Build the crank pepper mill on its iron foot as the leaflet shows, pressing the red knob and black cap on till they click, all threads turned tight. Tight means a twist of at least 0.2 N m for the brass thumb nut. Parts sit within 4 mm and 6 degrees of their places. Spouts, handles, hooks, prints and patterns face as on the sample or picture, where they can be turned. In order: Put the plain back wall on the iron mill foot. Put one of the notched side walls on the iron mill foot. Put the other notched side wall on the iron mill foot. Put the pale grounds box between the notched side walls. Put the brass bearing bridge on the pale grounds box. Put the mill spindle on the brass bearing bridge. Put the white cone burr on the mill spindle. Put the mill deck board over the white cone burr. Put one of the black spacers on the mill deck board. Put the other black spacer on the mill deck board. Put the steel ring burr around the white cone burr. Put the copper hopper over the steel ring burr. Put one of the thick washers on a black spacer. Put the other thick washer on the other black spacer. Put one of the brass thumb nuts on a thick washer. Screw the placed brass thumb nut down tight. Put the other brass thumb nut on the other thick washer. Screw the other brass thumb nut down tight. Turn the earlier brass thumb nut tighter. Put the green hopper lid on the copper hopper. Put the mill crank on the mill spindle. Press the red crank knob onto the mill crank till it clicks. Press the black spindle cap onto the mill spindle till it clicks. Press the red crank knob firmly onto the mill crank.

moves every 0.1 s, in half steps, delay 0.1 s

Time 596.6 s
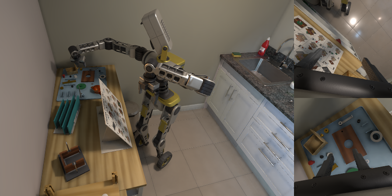C541 R378726604504588547600500491052e437676616 L517679457500600500570500428110e585638438

R460518550504474499500
R448522562504466501472
R445522569506460501500
R443522569506460501500
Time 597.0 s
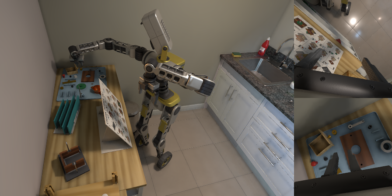C541 R371729614496587549600500508023e438676617 L517679457500600500570500428110e585638438

R443522569505460503500
R443524567505460503500
R446528563505462503500
R453532553505468503500
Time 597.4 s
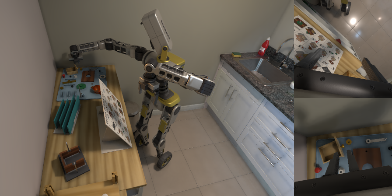C541 R359734629481585549593500537023e439678619 L517679457500600500570500428110e585638438

R471528532502480502500
R490520510
R498512498
R500504500500500502500
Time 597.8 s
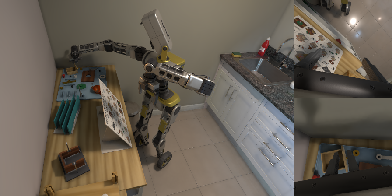C541 R352740636473584547586499551023e438680617 L517679457500600500570500428110e585638438

hold
hold
R500514498
R498530498
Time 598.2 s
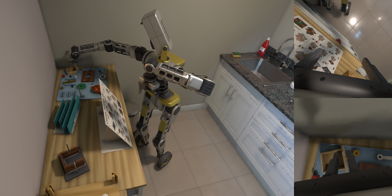C541 R352740636472584547586500551023e438680617 L517679457500600500570500428110e585638438

R498540498
R500538500
R500528500
R500518500
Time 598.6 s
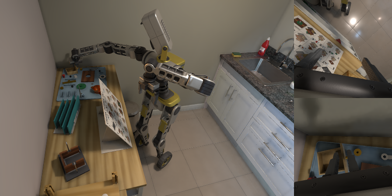C541 R352747636472584547586500551023e437683615 L517679457500600500570500428110e585638438

hold
hold
R500500500
R500500500500500500477
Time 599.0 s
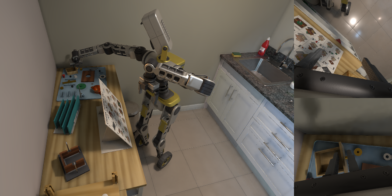C541 R352750636472584547586500551023e437684614 L517679457500600500570500428110e585638438

hold
hold
hold
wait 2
R500478500
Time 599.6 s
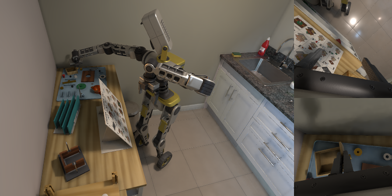C541 R352750636472584547586500551005e437684613 L517679457500600500570500428110e585638438

R504452499
R523432492
R543422482
R564422474
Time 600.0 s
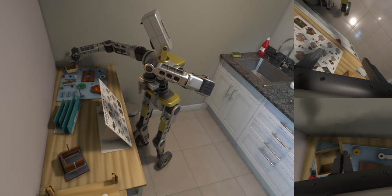C541 R354741635472584547586500551005e439680619 L517679457500600500570500428110e585638438

R576426470
R580430469
R578432470
R568442473
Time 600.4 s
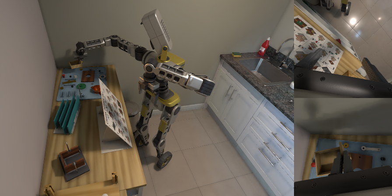C541 R369725629472584547586501551005e450675634 L517679457500600500570500428110e585638438

R553456478500502498500
R528476487
R509492496
hold
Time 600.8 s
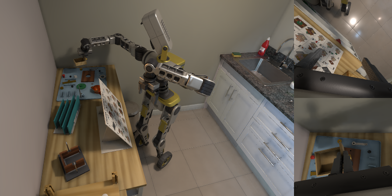C541 R380715624472584547586500550005e455674639 L517679457500600500570500428110e585638438

hold
hold
B500500501
B500500502
B500500504
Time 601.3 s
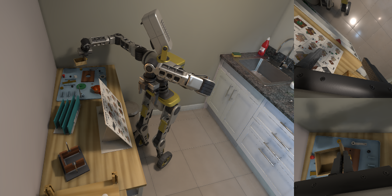C541 R380715625473584547586500550005e455674639 L517679457500600500570500428110e585638438

B500500506
B500500508
B500500509
B500500510
